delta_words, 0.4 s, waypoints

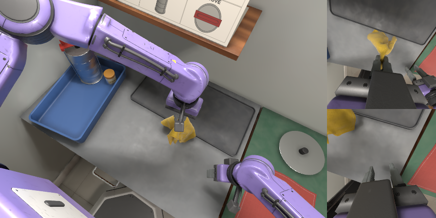R 215 696 98, -16 98 13, 98 18 -8, 45. L 79 582 262, 1 100 -1, 91 -1 -41, 10. Base. Camera 798, 4 89 45, 100 -4 0

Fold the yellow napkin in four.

R right 3 near 2 tipnear 2 cw 2 open 1 L right 20 down 32 near 13 tipright 1 close 3 B500500500
